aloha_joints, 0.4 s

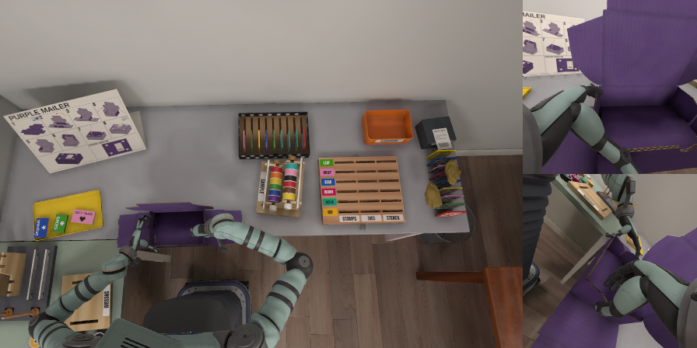R joints 55 47 -51 112 99 -76 2, 419 -54 877, -1 0 -100, 10 100 0, 29, tips 13 18 104, 18 60 105, 4 60 105. L joints 14 54 -34 130 26 -52 114, 429 136 859, 22 -71 -66, -96 -27 -3, 81, tips 13 31 89, 18 -109 90, 3 -113 89. Torso joints 230. Base. Camera 277 -283 2206, 27 0 -96, -3 -100 -1
[0.249, 0.934, -0.601, 2.276, 0.454, -0.912, 1.993, 1.00, 0.013, 0.031, 0.089, 0.018, -0.109, 0.090, 0.003, -0.113, 0.089, 0.964, 0.813, -0.883, 1.947, 1.736, -1.318, 0.034, 0.36, 0.013, 0.018, 0.104, 0.018, 0.060, 0.105, 0.004, 0.060, 0.105, 0.230, 0.000, 0.000, 0.000]

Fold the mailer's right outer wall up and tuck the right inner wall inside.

[0.236, 0.917, -0.605, 2.249, 0.414, -0.875, 1.979, 1.00, 0.001, 0.029, 0.089, 0.007, -0.121, 0.076, 0.008, -0.088, 0.098, 0.783, 1.038, -0.755, 2.098, 1.748, -1.248, 0.009, 0.51, 0.013, 0.012, 0.104, 0.018, 0.067, 0.105, 0.004, 0.067, 0.105, 0.229, 0.000, 0.000, 0.000]
